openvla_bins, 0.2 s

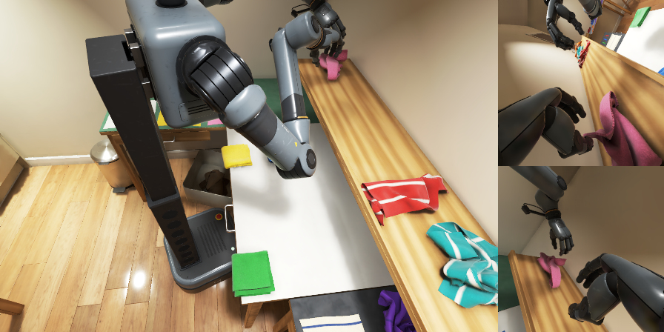R 255 -376 830, 27 36 89, 68 -73 9, 40, tips 17 19 124, 26 75 125, 6 75 125, -15 75 121. L 355 -536 1021, 55 54 63, -22 -64 74, 36, tips 17 -20 124, 26 -73 125, 6 -73 124, -15 -73 121. Base. Camera 1721, 5 -64 -77

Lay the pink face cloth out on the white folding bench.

128 128 128 128 128 128 106 128 128 128 128 128 128 128 128 128 128 128 128 138 135 134 131 137 133 95 128 128 128 128 128 128 128 128 128 128 128 128 128 128 128
